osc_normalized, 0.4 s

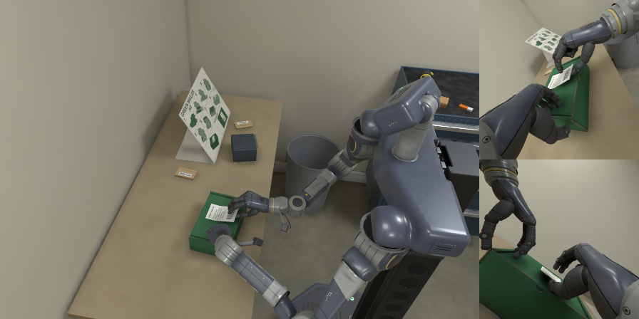R 511 -82 107, 79 9 -60, 60 7 80, 22, tips 18 26 125, 23 63 125, 6 63 125, -10 40 62, -21 39 57. L 527 47 85, 9 -20 -97, -40 89 -22, 43, tips 15 -18 124, 21 -75 125, 5 -78 126, -13 -76 121, -28 -78 109. Base. Camera 360 845 1241, 11 -73 -68, -99 -16 2

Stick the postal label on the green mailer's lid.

[0.123, -0.006, 0.123, -0.053, 0.532, -0.065, 0.51, -0.010, 0.000, 0.003, 0.000, 0.000, 0.000, 0.000, 0.000, 0.000, 0.001, 0.000, 0.007, -0.002, 0.000, 0.006, 0.000, 0.000, 0.000, 0.000, 0.000, 0.000, 0.11, 0.000, 0.000, 0.000, 0.000, 0.000, 0.000, -0.007, 0.007, 0.003, 0.000, 0.000, 0.000, 0.000, 0.000, 0.000, 0.000, 0.000, 0.000]
